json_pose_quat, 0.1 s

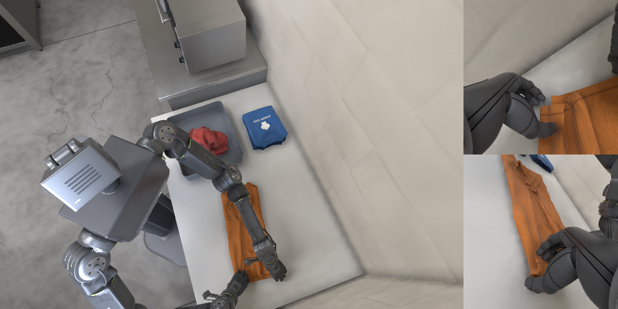R 473 -114 22, 1 5 -100, 19 98 5, 38, tips 13 14 104, 18 65 105, 3 65 105, -10 65 102, -23 67 92. L 596 -24 23, -3 2 -100, -85 52 4, 38, tips 13 -14 105, 17 -65 106, 3 -65 105, -10 -65 102, -24 -67 92. Base. Camera 487 -47 1208, -20 34 -92, 92 40 -5
{"right": {"position": [0.473, -0.114, 0.022], "rotation": [0.004, 0.095, 0.995, 0.027], "gripper": 0.038, "thumb": [0.013, 0.014, 0.104], "index": [0.018, 0.065, 0.105], "middle": [0.003, 0.065, 0.105], "ring": [-0.010, 0.065, 0.102], "little": [-0.023, 0.067, 0.092]}, "left": {"position": [0.596, -0.024, 0.023], "rotation": [0.007, 0.488, -0.872, -0.016], "gripper": 0.038, "thumb": [0.013, -0.014, 0.105], "index": [0.017, -0.065, 0.106], "middle": [0.003, -0.065, 0.105], "ring": [-0.010, -0.065, 0.102], "little": [-0.024, -0.067, 0.092]}, "base": [0.000, 0.000, 0.000]}

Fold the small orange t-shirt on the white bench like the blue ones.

{"right": {"position": [0.474, -0.116, 0.012], "rotation": [0.006, 0.086, 0.996, 0.018], "ring": [-0.011, 0.065, 0.102], "little": [-0.023, 0.066, 0.092]}, "left": {"position": [0.597, -0.027, 0.012], "rotation": [0.007, 0.485, -0.874, -0.018], "gripper": 0.039, "index": [0.017, -0.064, 0.106], "little": [-0.024, -0.066, 0.092]}}
